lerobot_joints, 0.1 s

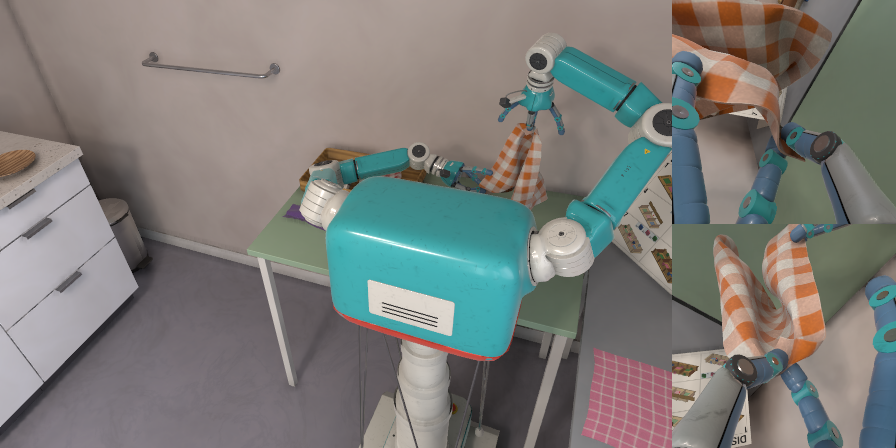R joints 113 54 -62 97 109 -103 75, 429 -137 427, 24 5 -97, 97 -6 24, 0, tips 0 -5 124, 75 0 122, 0 6 122, -75 0 122. L joints 58 39 -54 96 125 -42 16, 441 -32 198, -11 -96 -27, -95 18 -24, 0, tips 0 7 125, 75 0 122, 0 -4 127, -76 0 122. Torso joints 424. Base. Camera -833 -241 1095, 68 38 -62, 42 -90 -9
{"right_j1.pos": 113.4, "right_j2.pos": 54.3, "right_j3.pos": -62.1, "right_j4.pos": 96.5, "right_j5.pos": 109.1, "right_j6.pos": -103.1, "right_j7.pos": 75.5, "right_grip.pos": 0, "right_thumb_x.pos": 0.0, "right_thumb_y.pos": -5.2, "right_thumb_z.pos": 124.1, "right_index_x.pos": 75.2, "right_index_y.pos": 0.0, "right_index_z.pos": 121.6, "right_middle_x.pos": 0.0, "right_middle_y.pos": 5.7, "right_middle_z.pos": 122.2, "right_ring_x.pos": -75.2, "right_ring_y.pos": 0.0, "right_ring_z.pos": 122.2, "left_j1.pos": 58.2, "left_j2.pos": 38.8, "left_j3.pos": -54.4, "left_j4.pos": 96.3, "left_j5.pos": 124.6, "left_j6.pos": -41.8, "left_j7.pos": 15.8, "left_grip.pos": 0, "left_thumb_x.pos": 0.0, "left_thumb_y.pos": 6.9, "left_thumb_z.pos": 125.5, "left_index_x.pos": 75.5, "left_index_y.pos": 0.0, "left_index_z.pos": 122.1, "left_middle_x.pos": 0.0, "left_middle_y.pos": -4.3, "left_middle_z.pos": 127.1, "left_ring_x.pos": -75.6, "left_ring_y.pos": 0.0, "left_ring_z.pos": 121.6, "t1.pos": 423.9, "forward.pos": 0.0, "left.pos": 0.0, "turn_left.pos": 0.0}

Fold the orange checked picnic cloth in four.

{"right_j1.pos": 113.0, "right_j2.pos": 54.8, "right_j3.pos": -62.1, "right_j4.pos": 97.1, "right_j5.pos": 109.0, "right_j6.pos": -102.9, "right_j7.pos": 75.3, "right_grip.pos": 0, "right_thumb_x.pos": 0.0, "right_thumb_y.pos": 28.3, "right_thumb_z.pos": 92.6, "right_index_x.pos": 75.6, "right_index_y.pos": 0.0, "right_index_z.pos": 121.4, "right_middle_x.pos": 0.0, "right_middle_y.pos": -34.2, "right_middle_z.pos": 78.4, "right_ring_x.pos": -75.9, "right_ring_y.pos": 0.0, "right_ring_z.pos": 121.7, "left_j1.pos": 61.9, "left_j2.pos": 41.7, "left_j3.pos": -57.6, "left_j4.pos": 99.0, "left_j5.pos": 122.0, "left_j6.pos": -39.6, "left_j7.pos": 23.6, "left_grip.pos": 0, "left_thumb_x.pos": 0.0, "left_thumb_y.pos": -30.1, "left_thumb_z.pos": 91.1, "left_index_x.pos": 75.2, "left_index_y.pos": 0.0, "left_index_z.pos": 122.2, "left_middle_x.pos": 0.0, "left_middle_y.pos": 47.9, "left_middle_z.pos": 69.8, "left_ring_x.pos": -75.7, "left_ring_y.pos": 0.0, "left_ring_z.pos": 121.5, "t1.pos": 423.9, "forward.pos": 0.1, "left.pos": 0.0, "turn_left.pos": 0.0}
